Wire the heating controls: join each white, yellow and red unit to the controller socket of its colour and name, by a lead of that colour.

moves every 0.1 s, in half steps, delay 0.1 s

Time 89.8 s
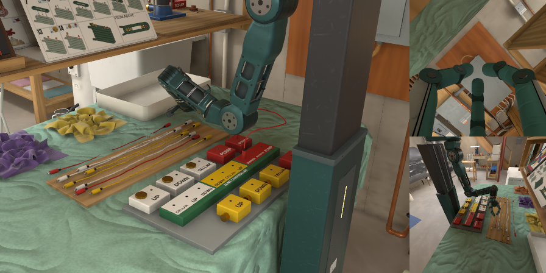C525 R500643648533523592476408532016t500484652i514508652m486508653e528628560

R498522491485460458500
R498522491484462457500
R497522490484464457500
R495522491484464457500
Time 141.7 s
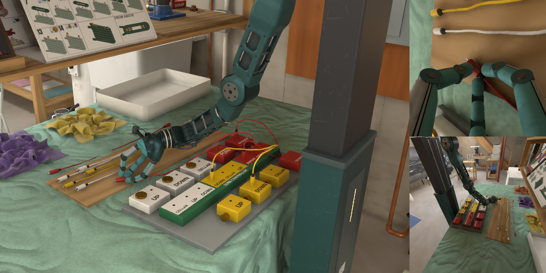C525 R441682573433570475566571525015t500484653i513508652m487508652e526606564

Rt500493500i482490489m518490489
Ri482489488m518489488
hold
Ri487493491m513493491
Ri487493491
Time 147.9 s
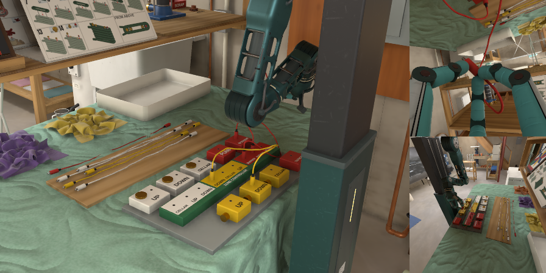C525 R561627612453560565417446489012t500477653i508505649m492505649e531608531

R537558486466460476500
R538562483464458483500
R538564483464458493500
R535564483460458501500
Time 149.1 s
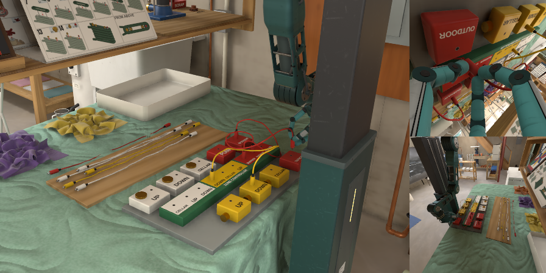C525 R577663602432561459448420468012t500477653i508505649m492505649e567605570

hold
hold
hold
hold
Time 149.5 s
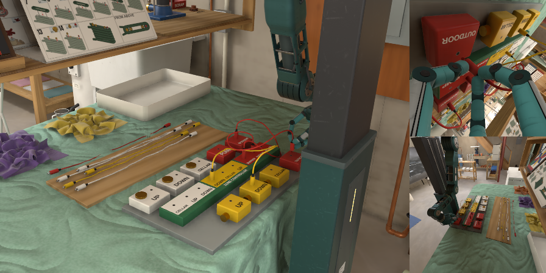C525 R577664601432560457449420468012t500477653i508505649m492505649e566605570

hold
R506502501499500498500
R509504498
R506506498500500497500
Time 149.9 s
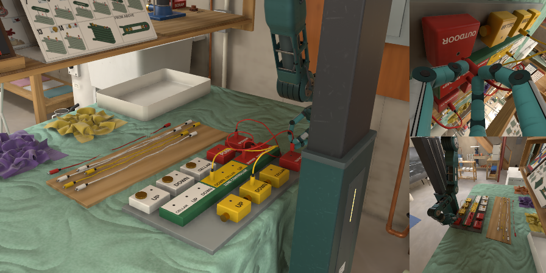C525 R578664602432560457449420469012t500477653i508505649m492505649e567605570

R499508498
R492510499
R488512502
R493512501
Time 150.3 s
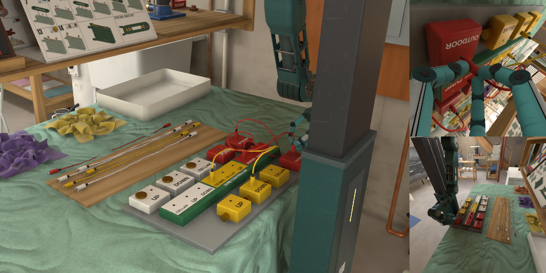C525 R578666601433561457448421469012t500477653i508505649m492505649e566605570

R498512501
R500514500
R500518500
R499522498
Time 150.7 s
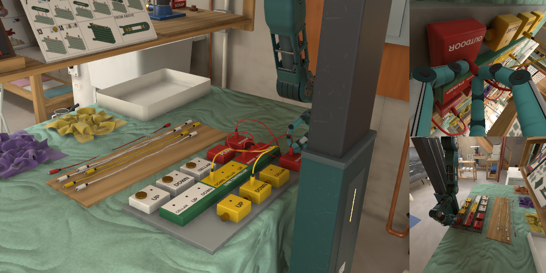C525 R577669601433560457448420469012t500477653i509505649m491505649e567605571

R499524498
hold
hold
hold
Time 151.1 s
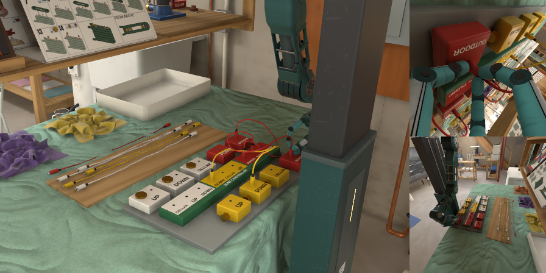C525 R577670601432560457449420469013t500477653i509505649m491505649e567604571

Rt500498499
hold
R500504500t500498499
R503496500
R503494500
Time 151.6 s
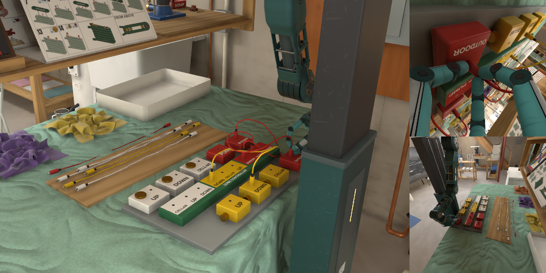C525 R577670601433560457448420469013t500475651i509505649m491505649e567605571

hold
hold
hold
R501502502t500503501i506504503m494503503
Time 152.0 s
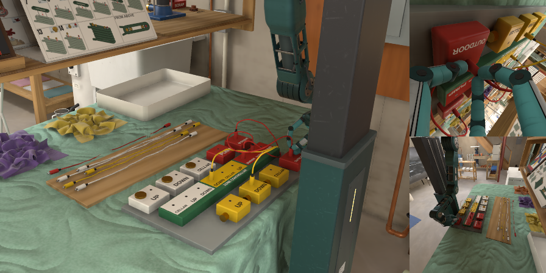C525 R577669601433561457448421469013t500475651i508505649m491505649e566605570

R501504502i506504504
Rt500503501
R503498500t500504500
R517482512t500503499i497498499m504498499
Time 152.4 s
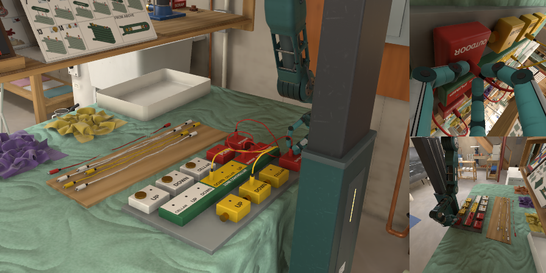C525 R577670602433561457448421469019t500478652i513508652m486508652e567605571

R534462524t500503500i502501500m498501501
R553444535
R562432540
R566424542m498501500
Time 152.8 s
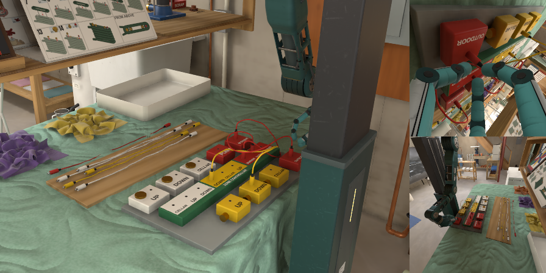C525 R585661607433561458448421469018t500482652i515508652m485508653e574600578

R564422542498500501500
R562418540
R560416537
R553418532501498502500
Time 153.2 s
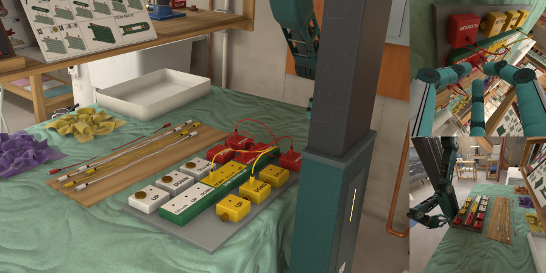C525 R599644616433560457448420469020t500482652i516509653m484509652e585590587

R545426528
R528454516
hold
R499500498
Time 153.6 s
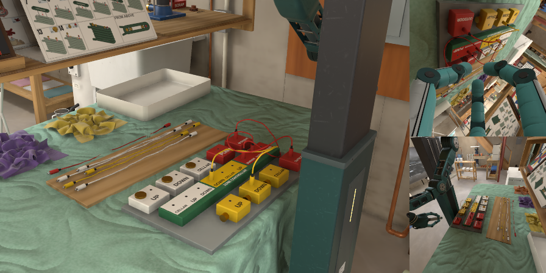C525 R607632620432560457449420468020t500482652i516509653m484509652e591583592

hold
hold
hold
R486502501519510498500t500502499i498499499m502499499
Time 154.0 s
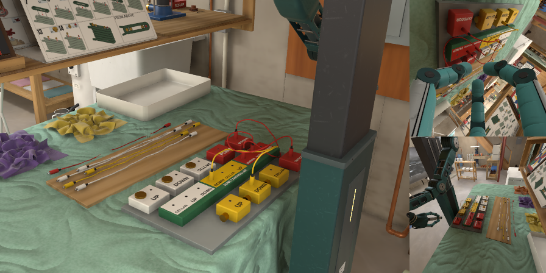C525 R607632620433560457449420468020t500482652i516509653m484509652e591583592

R469502499539522497500t500502500i499499500m501499500
R448500493546530494500t500504499i494497498m505497498
R437496488542536492500t500509496i488493494m511493494
R424494488536542494500t500500501i500500501m500500501
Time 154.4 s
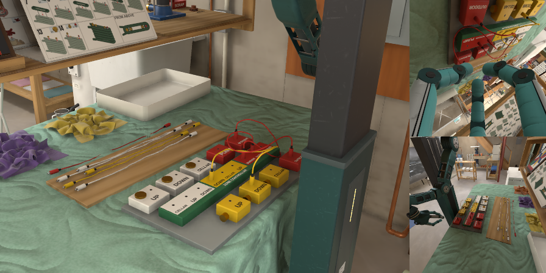C525 R599633621431570484440432458013t500485652i513507652m487508651e580598576

R414492489530548499500i504502502
R406488488523550507500
R402486486518552514500
R399486485512552521500t500499500
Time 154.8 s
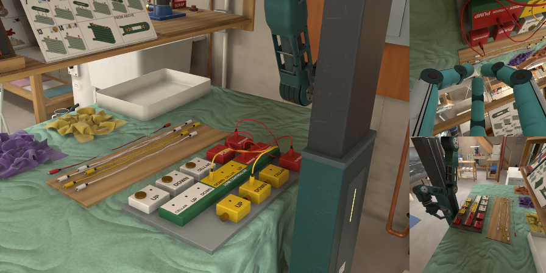C525 R581630619432570523427440468015t500484653i513508652m486508653e561609559

R399486485508550529500
R398486487503546536500
R399486488500542538500
R400488487495538542500
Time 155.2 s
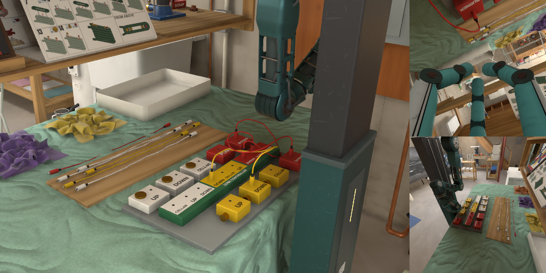C525 R560627617432554550433426490016t500484653i514508653m486508653e543610543

R402488486490534546500
R404490485484530548500
R404494485480526549500
R405496483477520549500
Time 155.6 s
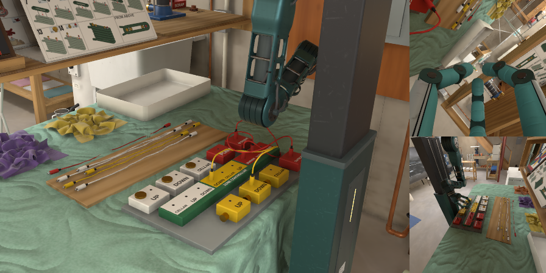C525 R539624615431537563460409510016t500484653i514508653m486508653e534608528

R407498482473516550500
R408502484469512548500
R410506482465508546500
R410506480461504541500
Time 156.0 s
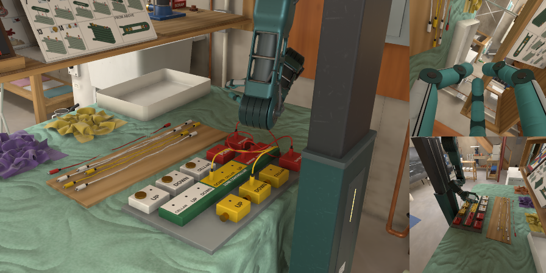C525 R517624611428525564499406535016t500484653i514508653m486508653e537606519

R411508478457500539500
R413508477455498536500
R413510477452496533500
R412510475450494527500
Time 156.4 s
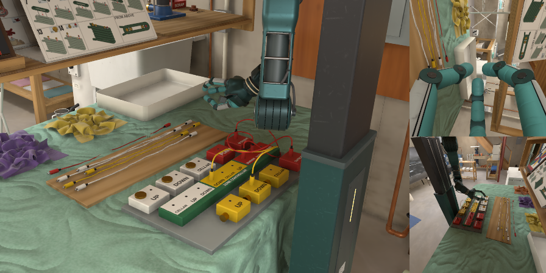C525 R501625606422524558519422559016t500484653i514508653m486508653e546606518

R410510474446492522500
R411510471445492518500
R412510470444492513500
R414510469443494509500
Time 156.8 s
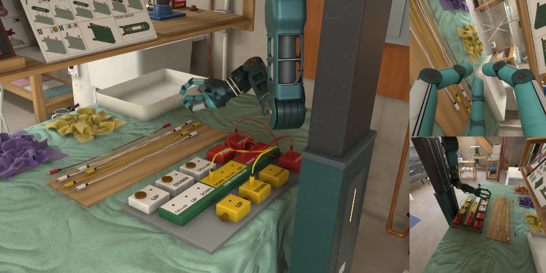C525 R483628599416532544526453584016t500484653i514508653m486508653e553608527

R413510467443494505500
R416510467444492501500
R417510466443492496500
R418508468444492493500
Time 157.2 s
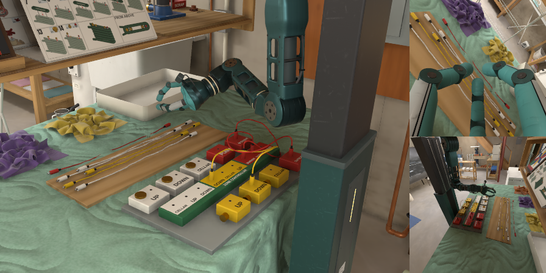C525 R465630592414544525523491597016t500484653i514508653m486508653e551610539

R418508468444492491500
R420508469445492485500
R422508470445492482500
R425506470447492478500
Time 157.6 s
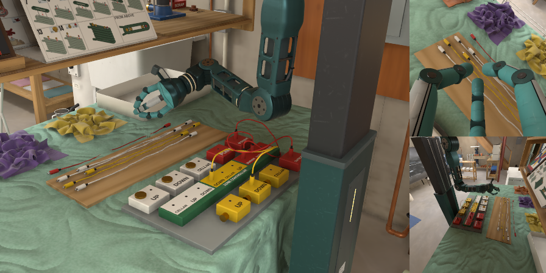C525 R449633584418557500520528594016t500484653i514508653m486508653e541610552

R428506470449494474500
R429506472452494472500
R432506472451494470500
R435504475454496468500
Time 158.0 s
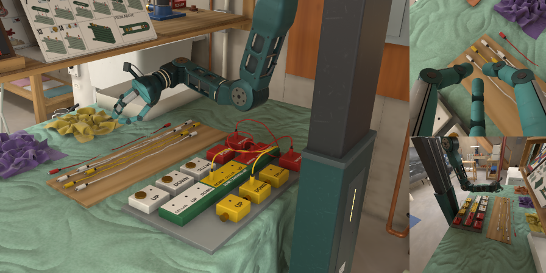C525 R434635577430566474524556579016t500484653i514508653m486508653e526606564

R437504478457498465500
R442504482459500461500
R448504485462502461500
R466502489475502474500
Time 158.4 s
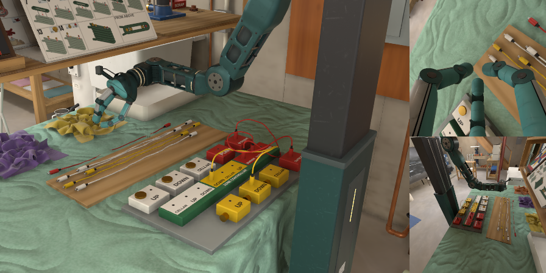C525 R422636572449570451540570559016t500484653i514508653m486508653e509597573

hold
hold
hold
hold
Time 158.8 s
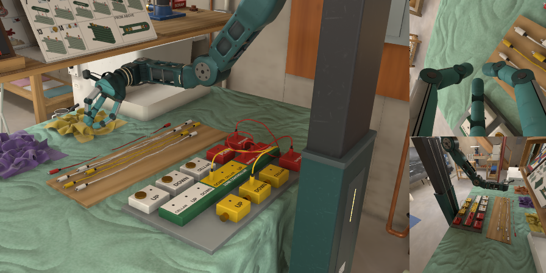C525 R419636571454570446546571553016t500484653i514508653m486508653e507595574

hold
R498508501
R498518501e498516501
R500530500e498534501
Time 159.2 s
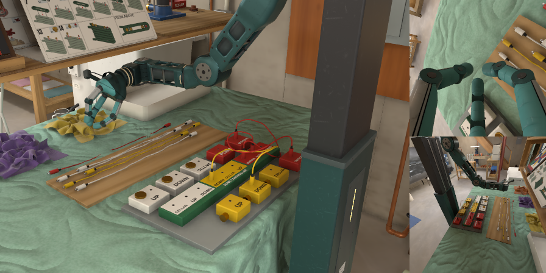C525 R419637571453570446546571553016t500484653i514508653m486508653e507596574

R502544499e500544500
R500552500e497540502
R500550500e497540502
R498544501e498540501
